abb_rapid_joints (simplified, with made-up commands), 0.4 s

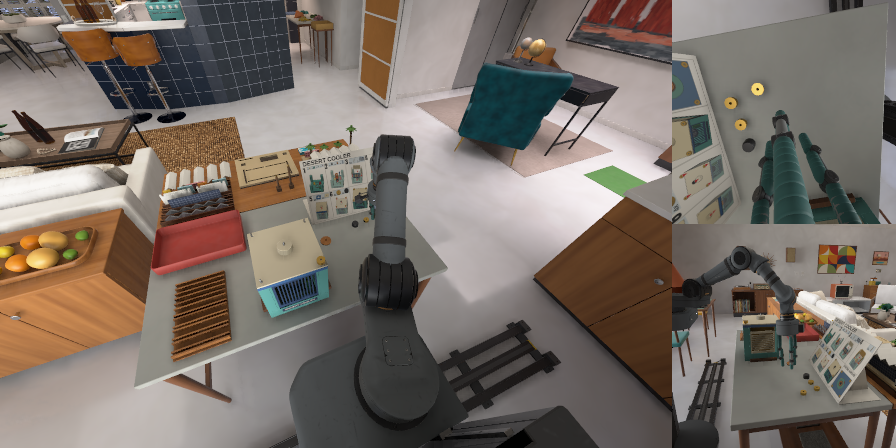R joints 20 9 54 83 -20 44 25, 604 -299 117, 4 -13 -99, -85 -53 4, 48. Torso joints 821. Base. Camera 14 139 874, 62 -25 -74, -37 -93 0
MoveAbsJ [19.6,8.8,54.4,83.0,-20.2,43.6,24.8], v10, fine, tool0;
g_MoveTo 48.3;
Set_torso [821.4];
Set_base [0.0,0.0,0.0];

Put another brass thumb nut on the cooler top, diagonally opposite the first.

MoveAbsJ [26.7,3.6,71.3,55.2,-22.5,54.4,3.7], v300, fine, tool0;
